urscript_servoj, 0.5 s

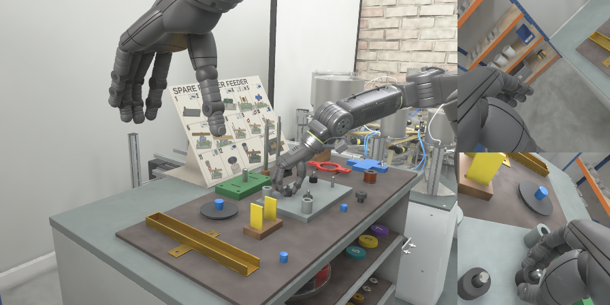R joints 80 44 -98 111 60 -42 28, 499 -57 39, 4 3 -100, 64 77 5, 14, tips 11 26 104, 20 52 105, 5 53 104, -8 35 47, -18 35 43. L joints 60 131 -39 122 120 -64 3, 300 454 324, 0 0 -100, -100 0 0, 81, tips 13 10 103, 18 -89 104, 3 -90 105, -11 -90 102, -24 -88 86. Torso joints 716. Base. Camera 29 688 397, 64 -71 -29, -75 -67 0
servoj([1.3997, 0.7614, -1.7045, 1.9327, 1.0418, -0.7377, 0.4844]) # right
rq_move(212) # right
set_thumb([0.011, 0.026, 0.104]) # right
set_index([0.020, 0.052, 0.105]) # right
set_middle([0.005, 0.053, 0.104]) # right
set_ring([-0.008, 0.035, 0.047]) # right
set_little([-0.018, 0.035, 0.043]) # right
servoj([1.0434, 2.2940, -0.6835, 2.1265, 2.0884, -1.1201, 0.0452]) # left
rq_move(0) # left
set_thumb([0.013, 0.010, 0.103]) # left
set_index([0.018, -0.089, 0.104]) # left
set_middle([0.003, -0.090, 0.105]) # left
set_ring([-0.011, -0.090, 0.102]) # left
set_little([-0.024, -0.088, 0.086]) # left
set_torso([0.716])
set_base([0.000, 0.000, 0.0000])

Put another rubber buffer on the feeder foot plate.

servoj([1.3976, 0.7608, -1.7041, 1.9310, 1.0397, -0.7367, 0.4843]) # right
rq_move(195) # right
set_thumb([0.011, 0.023, 0.104]) # right
set_index([0.020, 0.055, 0.105]) # right
set_middle([0.005, 0.055, 0.105]) # right
set_base([0.000, 0.000, 0.0002])
